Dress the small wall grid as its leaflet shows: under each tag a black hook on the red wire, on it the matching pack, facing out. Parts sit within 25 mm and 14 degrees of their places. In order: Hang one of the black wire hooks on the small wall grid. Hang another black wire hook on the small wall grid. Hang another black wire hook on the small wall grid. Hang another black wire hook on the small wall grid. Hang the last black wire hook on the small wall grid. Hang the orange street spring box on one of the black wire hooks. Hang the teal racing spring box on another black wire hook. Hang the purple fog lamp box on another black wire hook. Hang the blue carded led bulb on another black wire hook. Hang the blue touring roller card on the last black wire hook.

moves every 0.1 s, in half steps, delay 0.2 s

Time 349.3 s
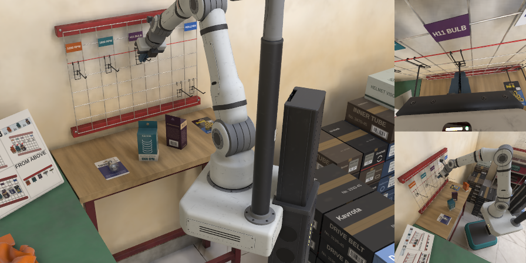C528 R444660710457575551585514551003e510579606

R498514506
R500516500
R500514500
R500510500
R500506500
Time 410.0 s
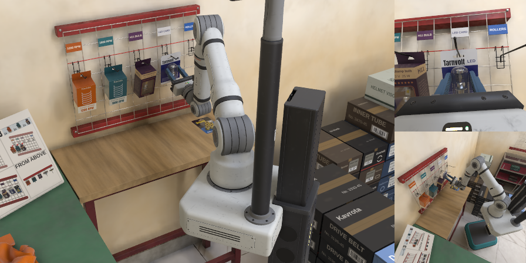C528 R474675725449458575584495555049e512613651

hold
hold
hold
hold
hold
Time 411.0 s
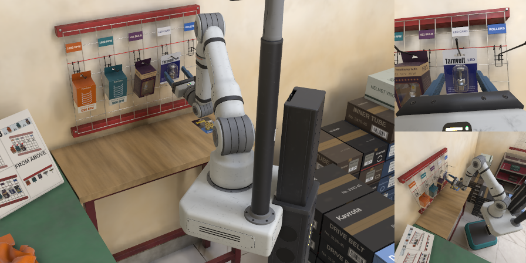C528 R477677720447463577583495555076e513611650

R536540476472500484500
R541558501463502479500
R548576518452502473500
R557594525441500468500
R564606526433500464500
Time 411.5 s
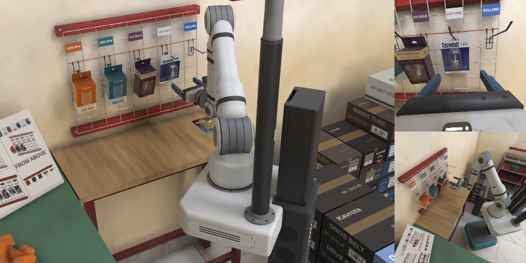C528 R487689714445493583583497555095e521603644

R570612523429498463500
R570608520426498463500
R567600517432502463500
R564586515445504463500
R552568513461506469500
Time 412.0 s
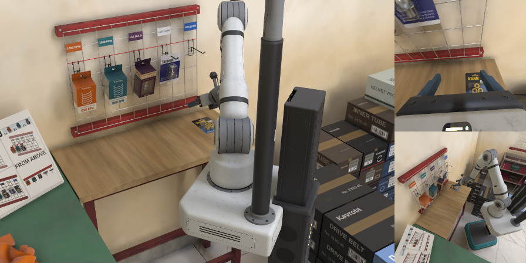C528 R504717721452558566583504556095e531599641

R541550511472508474500
R526532506483506483500
R515518505492502491500
hold
R501502498498500499500
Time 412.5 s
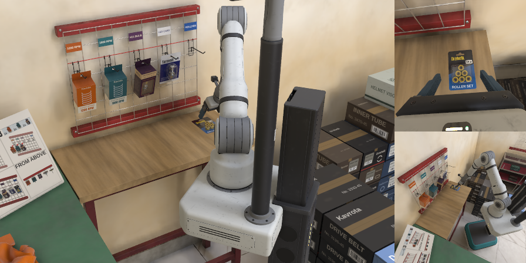C528 R515731724471583548586501551095e532604646

hold
hold
hold
R496514505
R491530511
R487546515
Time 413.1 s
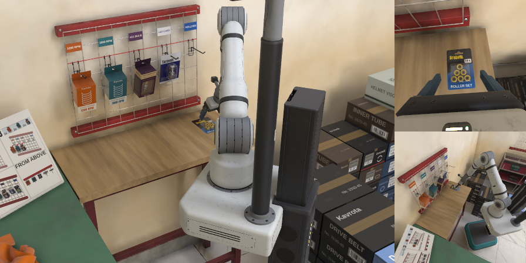C528 R516732724472584547586500551095e532605646

R487548518
R487546515
R488536514
R494520508
hold
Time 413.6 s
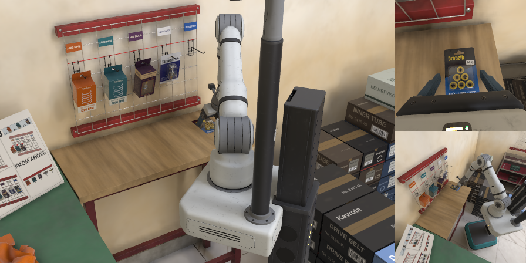C528 R513742728472584547586500551095e530613653

hold
R500500500500500500464
hold
hold
hold
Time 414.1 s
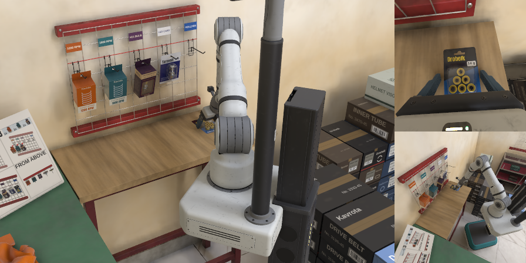C528 R512745729472584547586500551095e529616655

hold
hold
hold
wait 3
R500482500
R500462500502500501500
